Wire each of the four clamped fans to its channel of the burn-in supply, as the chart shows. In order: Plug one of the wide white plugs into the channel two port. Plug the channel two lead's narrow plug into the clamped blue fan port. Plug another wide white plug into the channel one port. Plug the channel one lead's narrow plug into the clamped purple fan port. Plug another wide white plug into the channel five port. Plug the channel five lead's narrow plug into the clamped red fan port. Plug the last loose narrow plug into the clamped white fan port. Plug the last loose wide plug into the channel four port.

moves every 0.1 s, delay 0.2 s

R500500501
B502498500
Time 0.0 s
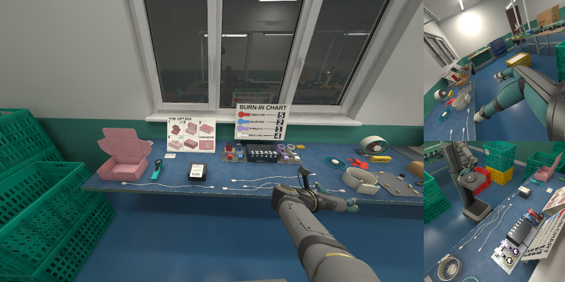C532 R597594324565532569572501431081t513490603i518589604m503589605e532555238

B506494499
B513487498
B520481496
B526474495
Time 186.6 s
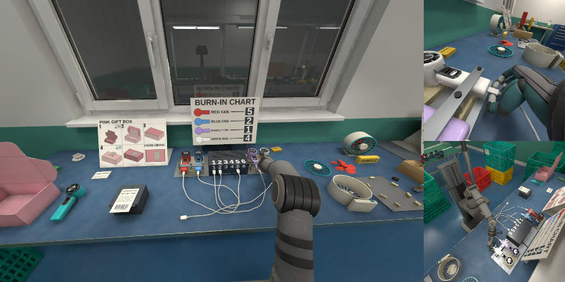C532 R593648404501582557600500499012t511521590i514554592m506537555e553575306

R501498500t502502500m499500505
R501493499
R501485496
R501475486m500500501
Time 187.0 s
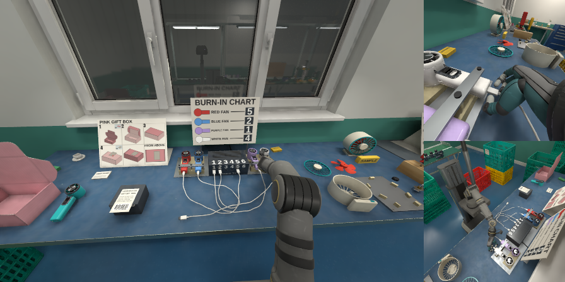C532 R593648404501582557600500499014t514521590i514558591m505536561e553575306

R501467477
R502469476
R501478481
R501489489
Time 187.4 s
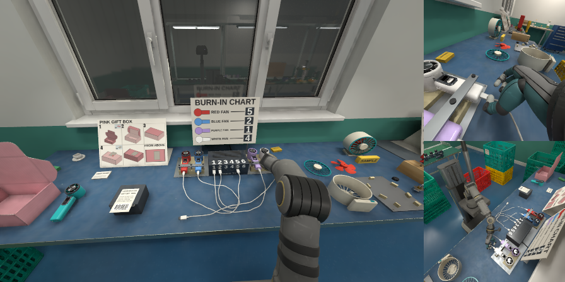C532 R593638398501582558600500499013t514521590i514558591m505536562e553569299

hold
hold
hold
hold
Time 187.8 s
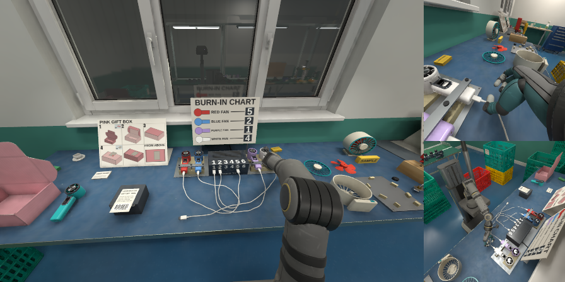C532 R593636395501582557600500499013t514521590i514558591m505536562e552567296

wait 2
Rt501500501i500501502
Rt501495507i499507508
Rt500484513i498519513
Rt500474512i499525510
Rt500474506i500520504
Rt498483500i501512499
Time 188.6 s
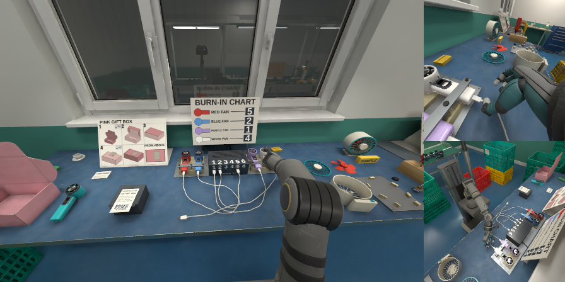C532 R593636395501582557600500499038t515507603i512577605m505536562e552567296

hold
hold
hold
R491499495499496500500t500507501i500497501
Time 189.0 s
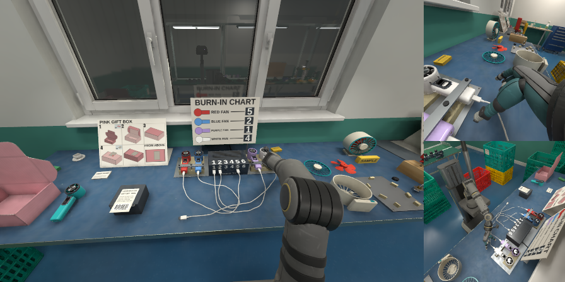C532 R593636395501582557600500499059t513490603i513587605m505536562e552567296

R480498489499491499500t500513501i500492501
R466497482498484498500t500515501i500488501
R456497478498480498500t500513500i500489500
R450497475497477497500t500513500i500491499
R448497474497476497500t500514500i500490499
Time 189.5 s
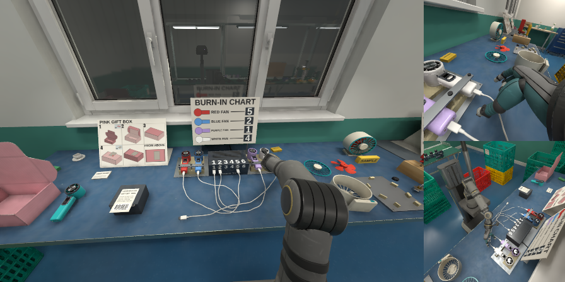C532 R586635391496583556599498510041t513503605i513576606m505536562e550563289

R447498473497476497500t500512500i500489500
R448498474497476497500t500499500i500497500
R447499474496476497500t501508498i501489499m500500499
R447499474496475497500t500499500i500498500m500500501
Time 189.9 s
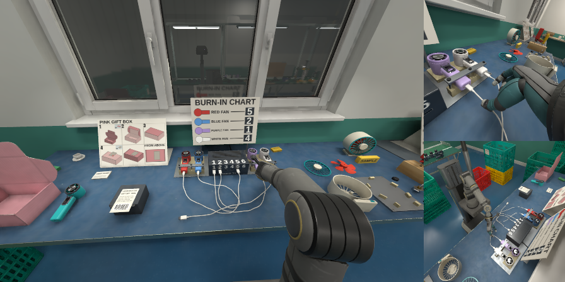C532 R568634382484584551593495536020t513518605i513564605m505536562e545558277

R447499474496475497500t500503500i500496500
R448500474497476498500t500509498i500490498m500500499
R448500475497476498500t502525492i503475491m500500497
R447500475497476498500t500501500i500499500m500501500
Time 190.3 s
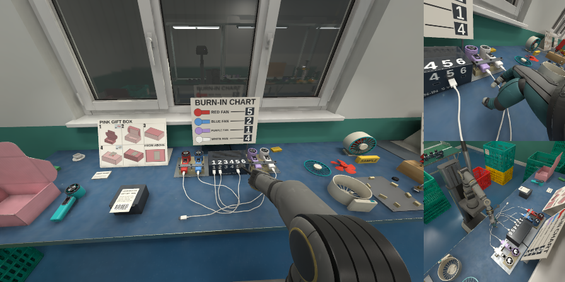C532 R550634373475587542579494561016t513519604i513560605m505536563e542556266

R447500475497475497500t499492503i498510503m500500501
R446500475497475497500t499487504i498514504
R446501475497476497500m500500501
R446502475496476497500
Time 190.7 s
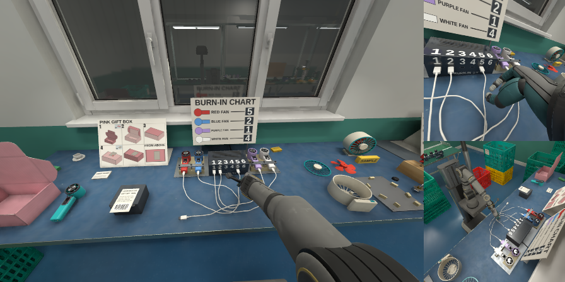C532 R532634364467589531559493581009t513524604i513555605m505537562e541556258

R446502475496476497500
R446503475496475498500e517501499
R446505475497475498500e518501505
R447508475497475498500e515501511
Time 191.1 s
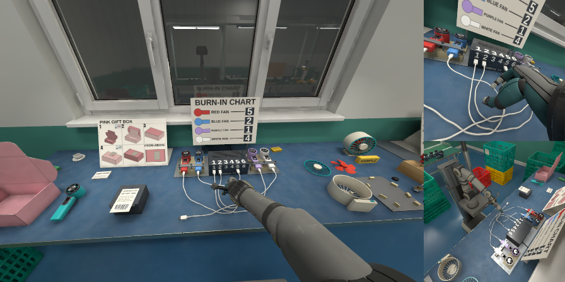C532 R514634355464592518534495594015t513520605i513558605m505537563e545557255

R448513476497476497500e509500517
R451518478497477497500e502499522
R461521482497480498500
R471521487498483499500
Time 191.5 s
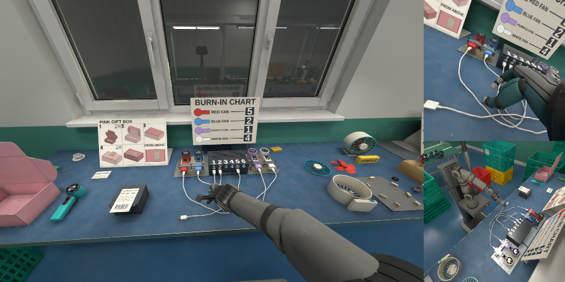C532 R496637346464593505506497600015t513520605i513558605m505537563e549557260

R483517492498489499500
R490512495499493499500
R495507497
R498503498500498500500
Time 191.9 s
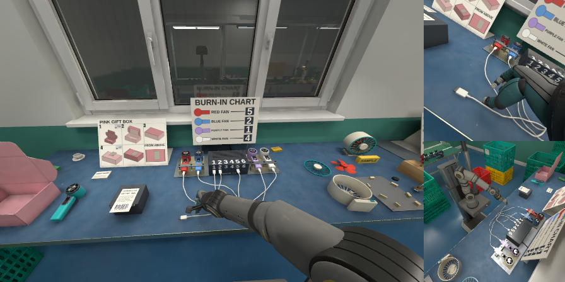C532 R487644341466594496488500599015t513520605i513558605m505537563e546556265

R499501500
hold
hold
hold
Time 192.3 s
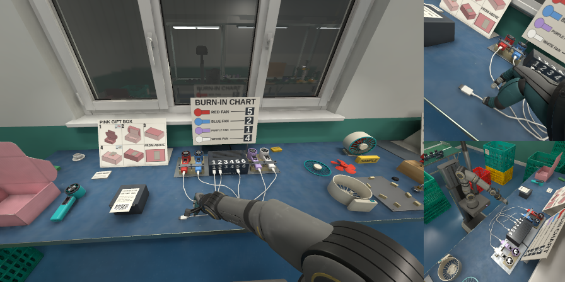C532 R486645341466594495486500599015t513520605i513558605m505537563e545556266

hold
R492504499
R484508497
R476514496
R473519496
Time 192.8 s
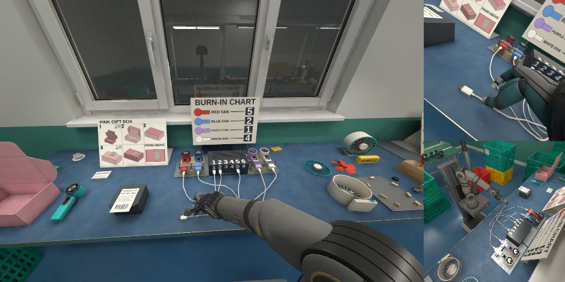C532 R485645341466594495485500599015t513520605i513558605m505537563e543556266

R478522497e467504508
R486520498e466504500
R494515498500500501500e465505490
R497508499e466506484
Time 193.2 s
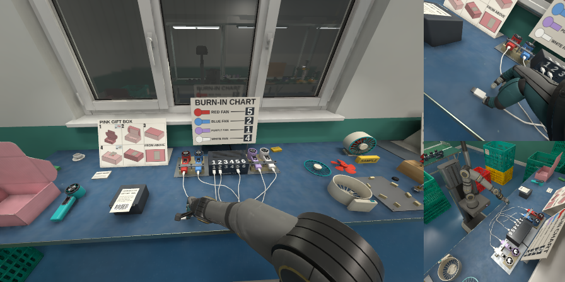C532 R477652339467594495485500599015t513520605i513558605m505537563e533557269

R499504500
R499502501
hold
hold
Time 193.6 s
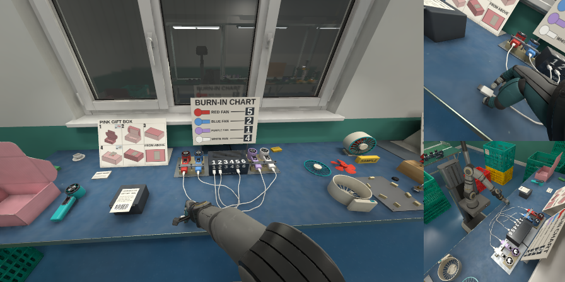C532 R475655339466594495485500599014t513521605i513558605m505537563e525559265

hold
hold
hold
Rt500505500i500496500
hold
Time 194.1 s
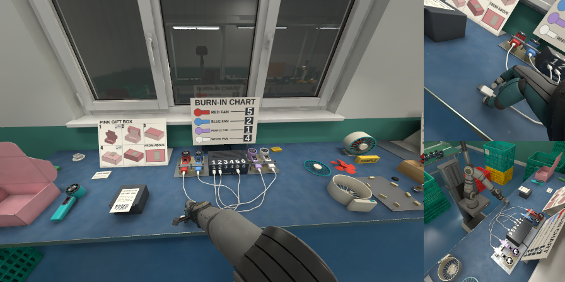C532 R475655339466594494485501599014t513521604i513559605m505537563e524559265

Ri500496500
Rt500506500i500496500
Ri500496500
Rt500507499i500496500
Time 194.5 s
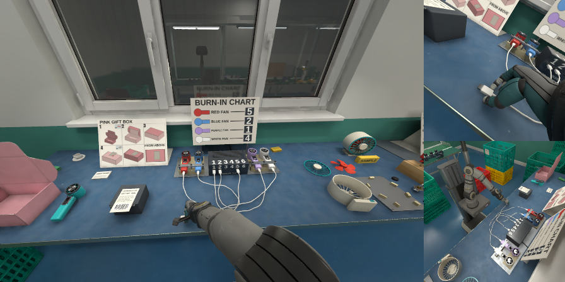C532 R475655339466594494485501599011t513522605i513554605m505537563e525559265

Rt499508499i500495500
R498502503501501500500i500495500
Ri501495500
Rt500506498i501497499
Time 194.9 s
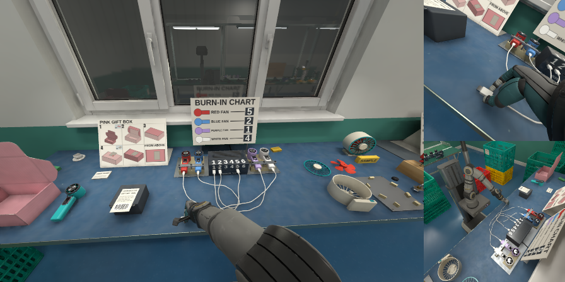C532 R473647336466594494486501599008t513523605i513550606m505537563e522551263

Rt500511497i501494497m500500498
Rt501515496i501490496m500500497
Rt502522493i502485494
R499501502t502525492i503484493m500500497
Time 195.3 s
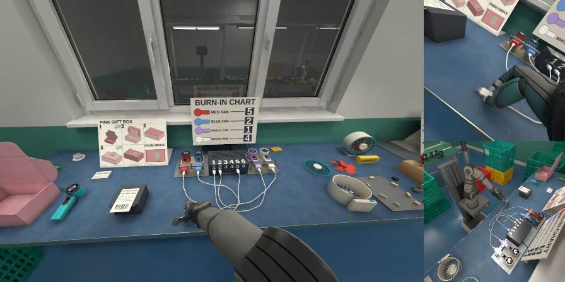C532 R473647336466594495486500599007t513522605i514547605m505537561e521551262

R499500502
R500498503m500500497
R500496504500500500500i503483492e521496514
R501489504m500500497e532494517
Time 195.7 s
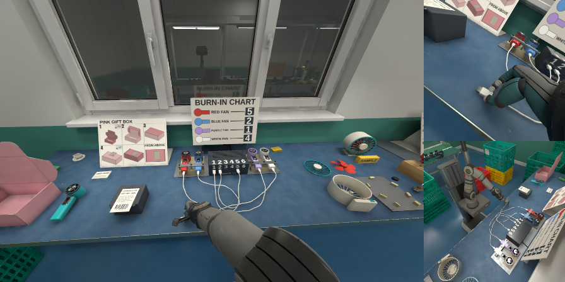C532 R475655339466594495486500599005t513525605i514547605m505537558e525559265

R503484504t503520493i503484493e535494513
R503478503t503517494i503486494m500500498
R506472503t502511497i498492497m500500498
R506468503t504510497i494491496m500500498
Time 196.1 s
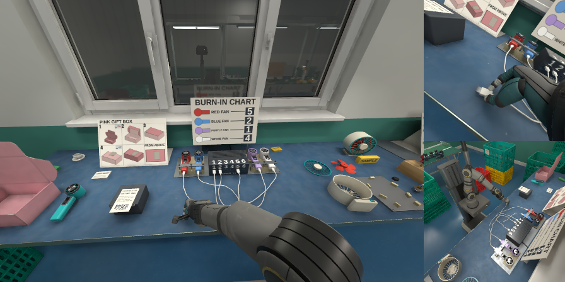C532 R476651339466594495486500599003t511526604i521547605m505537555e535557269

R506470503t506509497i498490496m500501498
R504479501i501490497e514499493
R503489501
Rt500510498
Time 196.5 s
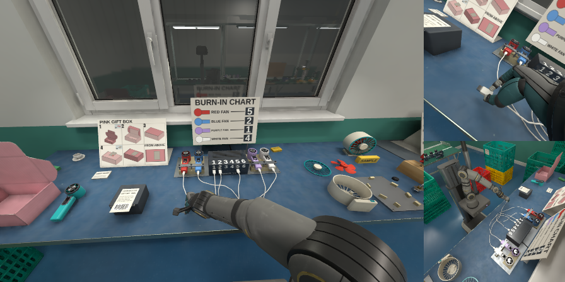C532 R477641340466594495485500599005t515525604i513549605m505538553e543556266

hold
hold
hold
hold
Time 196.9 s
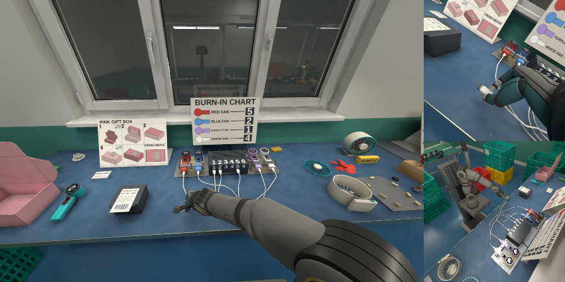C532 R478640340466594495485500599006t515526605i513549606m505538552e543556266

hold
hold
R501499501t499510497i502490496
R501499502
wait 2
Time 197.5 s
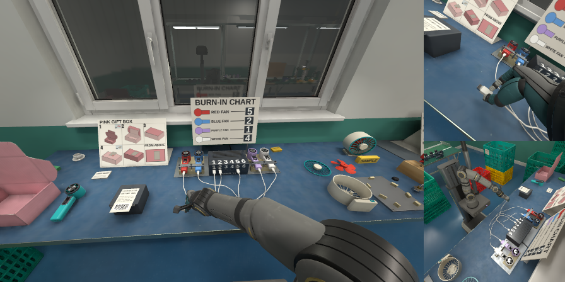C532 R478640340466594495486500599006t514526605i514549605m505538552e543556266

hold
R505499503500504500500
R511497506500509500500
R519495509500515500500
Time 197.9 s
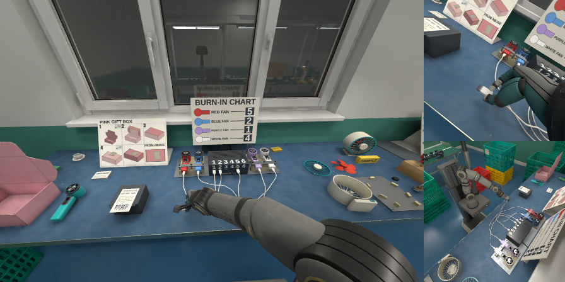C532 R478640341466594495486500599006t514525605i514549605m505538552e543556266

R524492512500519500500
R527492514500522500500
R528492515500523500500
R528492515500524500500
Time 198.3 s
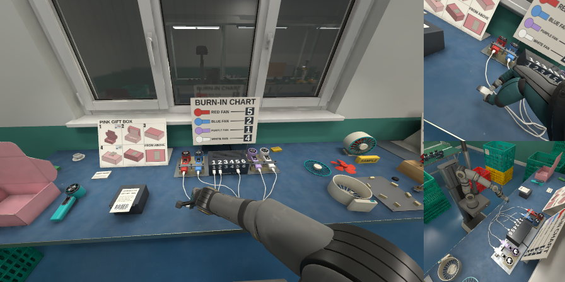C532 R485638344466594502506500600006t514525605i514549605m505538552e545556264

R528493515500523500500
R529494515500523499500
R529496514500523499500t500511497i501489496
R529497514500523499500t500510497i501490497
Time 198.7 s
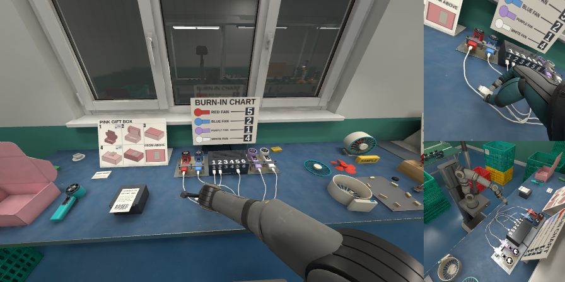C532 R494636350467594511532501595006t514525605i514549605m505538552e545556263

R529498514501523500500
R529498514501523500500
R529499514500523500500
R529500514500524500500
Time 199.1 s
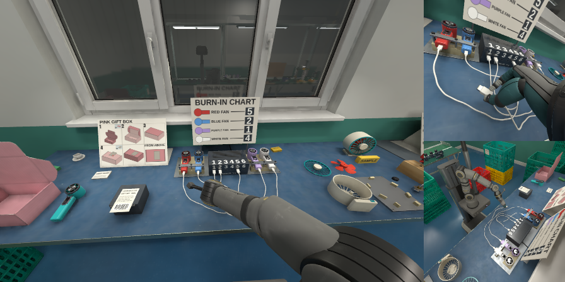C532 R504635354471594519556500583006t513526605i513549606m505538552e544556264

R528500515500524500500
R528501514500523499500
R529501515500523499500
R529502515500523499500
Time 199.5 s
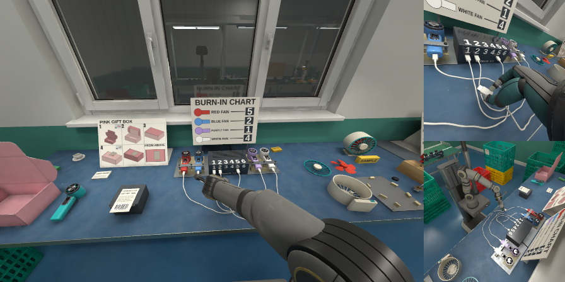C532 R514635359477594526576500565006t513526605i513549606m505538552e540556267

R528504515500523500500
R527505516500523500500
R527506516500523500500
R526508517500523500500
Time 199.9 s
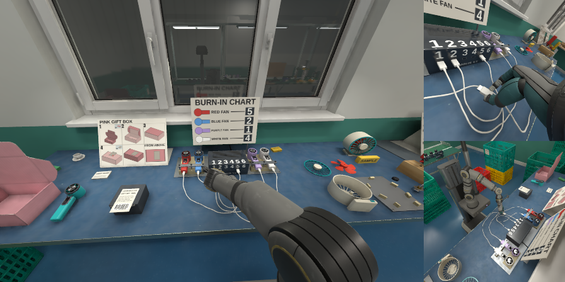C532 R524636365486594532592500539006t513526605i513549606m505538552e536558273

R524510517500522500500
R520510515500519500500
R516508512500515500500t501512497i502487495
R511505508501511500500t501514496i502485494
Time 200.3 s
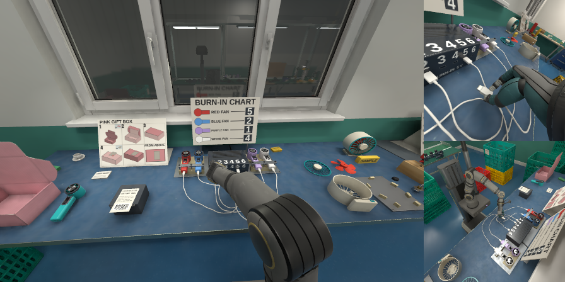C532 R531639370494594533598500518006t513526605i513549606m505538552e530560280

R507503505500507500500t501509497i502490496
R504501503t501510497
hold
R501500501
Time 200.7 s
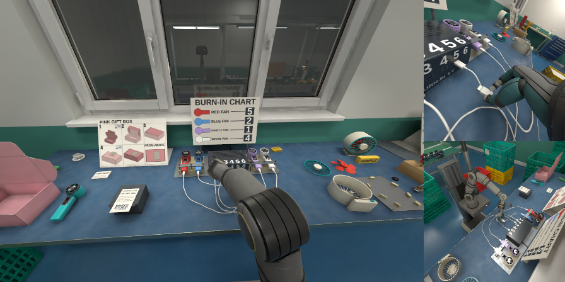C532 R534641372497594534600500507006t513525605i513549605m505538552e528562284

hold
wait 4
R500502510499501499500
R500504520497502498500e485513519
R499506530496503497500
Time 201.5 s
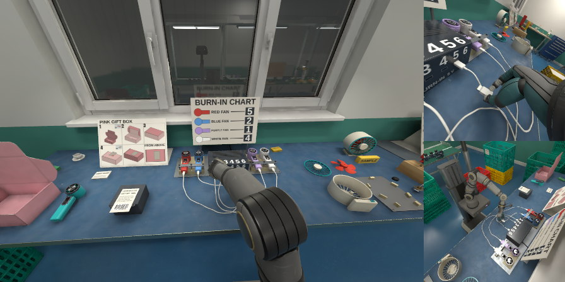C532 R535641372497594534600500507006t513525605i514549605m505538552e527562285

R499506535495504497500t501511497i501489496
R499506537496503498500t502513496i502487495
R499506537496502498500t501516495i502486494
R500504531498501499500t502518495i503484494
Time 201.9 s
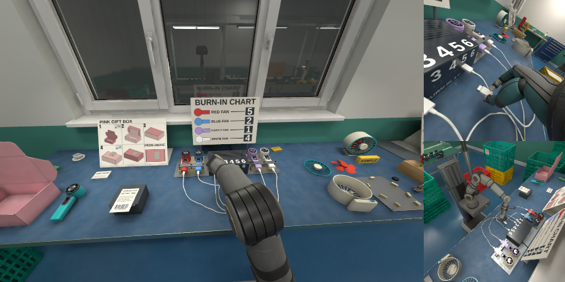C532 R534642382502596529600497503006t513525605i513549605m505538552e521570295

R500502523t501519494i503482493
R500501515t502521492i504480491
R500500509t502520493e504505508
R500500505t504514496i499485494
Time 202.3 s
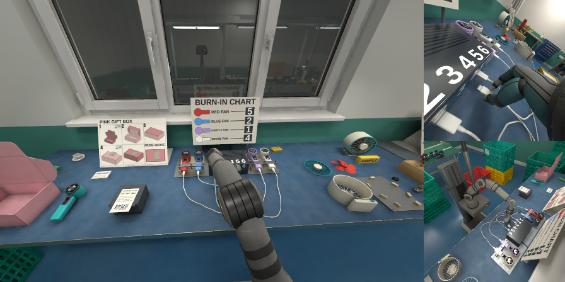C532 R534644391503596526600496502004t513526605i517549606m505538552e520577303

R501499503t504509498i501491497
hold
Ri501490496
Ri501490496
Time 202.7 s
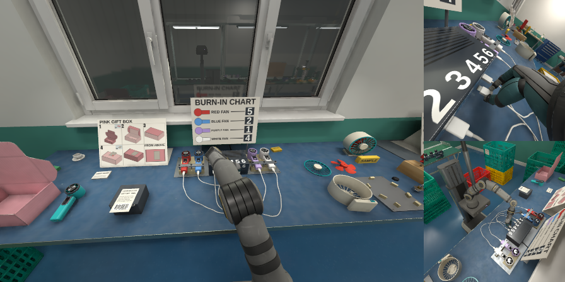C532 R534644393503596527600496502006t514525605i514549606m505538552e521577304

hold
hold
hold
hold
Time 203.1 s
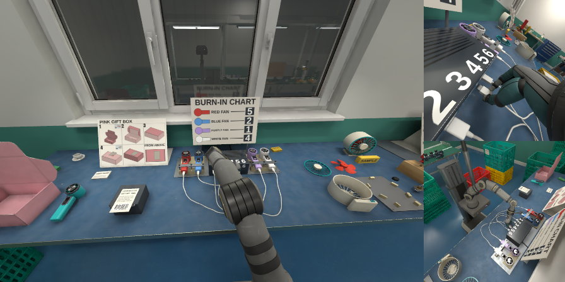C532 R534644394503596527600496502006t514525605i514548605m505538552e521577304

hold
hold
R500500499
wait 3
R500499500t500511497i501491497
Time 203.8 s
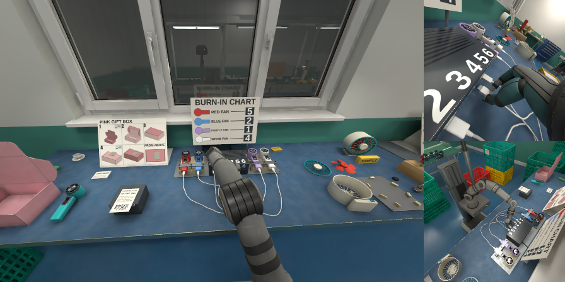C532 R534644393503596527600496502006t514525605i514548605m505538552e521577304

R500499501500499500500
R499499502
R500499503
R500499504
hold
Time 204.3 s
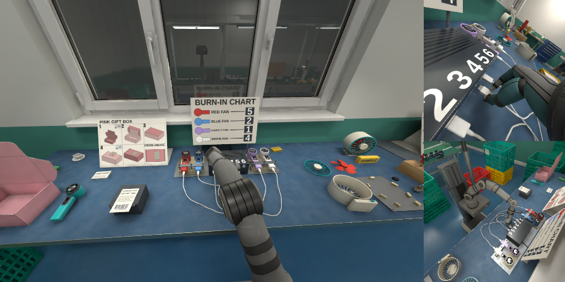C532 R533644394503596527600496503006t514525605i513549605m505538552e521577304

R500500503
hold
hold
hold
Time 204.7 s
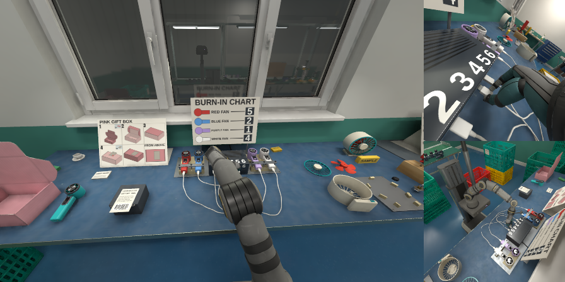C532 R533644395503596527600496503006t513525605i513549605m505538552e521578305

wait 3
R500500503t501513496i502488495
R500501504500501500500i502487495
R500501505500502500500t501515496i502486495e503506507
R500501505500503500500t502517494i503483493e505505507
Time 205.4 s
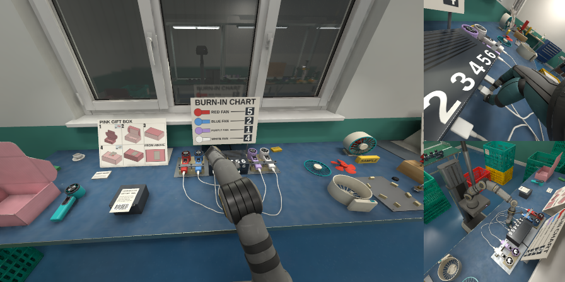C532 R533644395503596527600496503005t513525605i513549605m505538552e521579306

Rt503519493i504481491
R500501504t504521492i504478490
Rt505523491i505476488
Rt505526489i505474486
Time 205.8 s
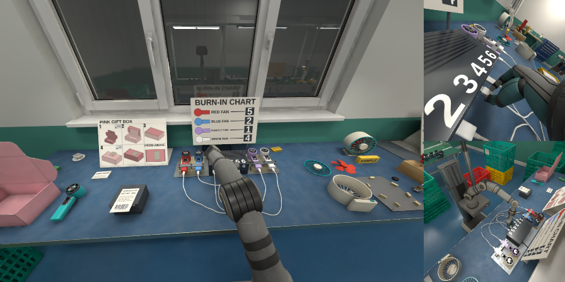C532 R533644396504596527600496500005t511526604i513549605m505538552e522580307

Rt506526489
hold
Ri505474487
hold
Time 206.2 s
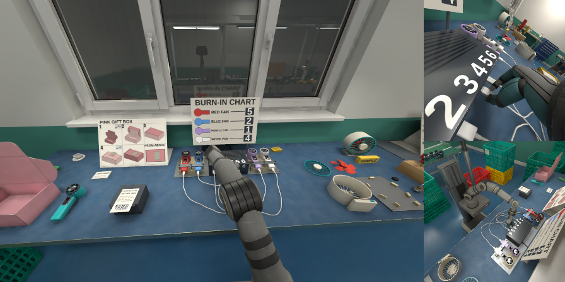C532 R533644396504596527600496500004t511527604i514549605m505538552e522580308

hold
R500500504t508534482i508466478
R499500505t508536480i509464475
R499500506500501500500
